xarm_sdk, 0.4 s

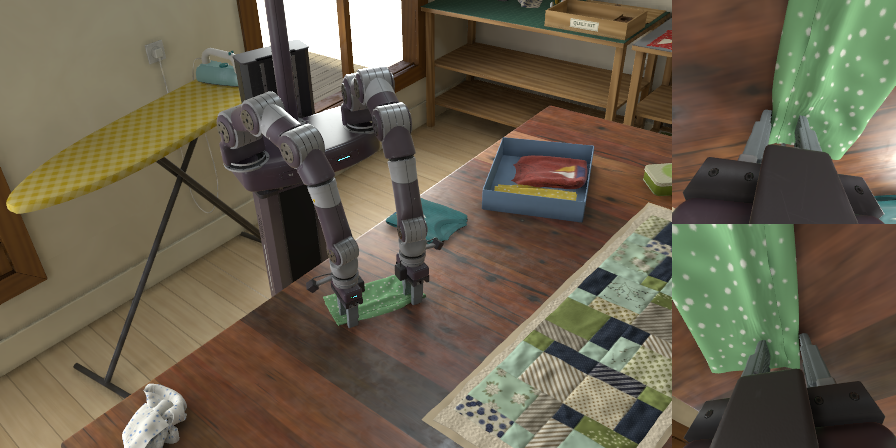R 469 -104 14, -3 0 -100, 100 -4 -3, 42. L 486 85 14, -3 0 -100, -100 4 3, 34. Base. Camera 1683 -638 1214, -76 33 -56, 45 89 -9
right.set_servo_cartesian([469.1, -103.9, 14.3, -178.3, -0.1, 87.5])
right.set_gripper_position(383)
left.set_servo_cartesian([486.2, 84.6, 14.4, 178.2, 0.0, -92.5])
left.set_gripper_position(309)
base.move(0.0, 0.0, 0.0)

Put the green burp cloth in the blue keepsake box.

right.set_servo_cartesian([462.5, -103.7, 11.8, -178.4, -0.2, 87.5])
right.set_gripper_position(219)
left.set_servo_cartesian([480.2, 85.4, 12.6, 178.3, -0.4, -92.5])
left.set_gripper_position(228)
base.move(0.2, 0.0, 0.0)
